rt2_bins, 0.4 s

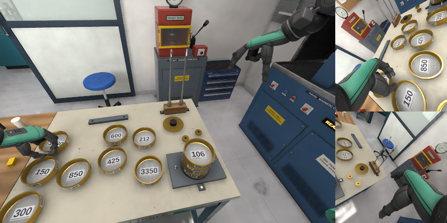R 514 -366 1108, -1 -1 -100, 87 48 -1, 96, tips 15 -12 123, 24 105 124, 6 106 125, -10 40 66, -21 39 60. L 472 347 873, 1 -2 -100, -71 70 -2, 20, tips 15 -29 124, 24 -64 125, 7 -64 125, -10 -40 66, -22 -39 59. Base. Camera 132 -16 1321, 72 -15 -67, -18 -98 2

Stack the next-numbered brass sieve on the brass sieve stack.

0 128 128 128 128 128 128 0 128 128 128 128 128 128 128 128 128 128 128 128 128 128 128 128 129 126 128 128 128 203 128 128 128 128 128 128 128 128 128 128 128 128 128 128 128 128 128 128
